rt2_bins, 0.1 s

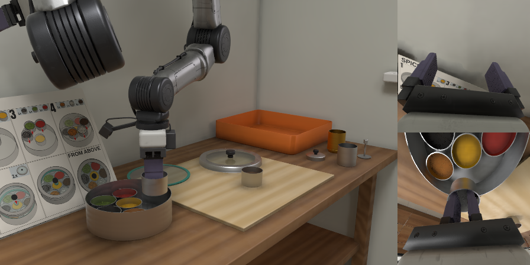R 1 -37 117, 0 0 -100, 69 -72 0, 16. L 281 80 441, 95 14 -27, 18 -98 12, 94. Base. Camera -601 572 429, 60 -76 -25, -79 -62 0

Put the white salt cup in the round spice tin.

0 128 128 125 128 128 128 203 128 128 128 128 128 128 0 128 128 128
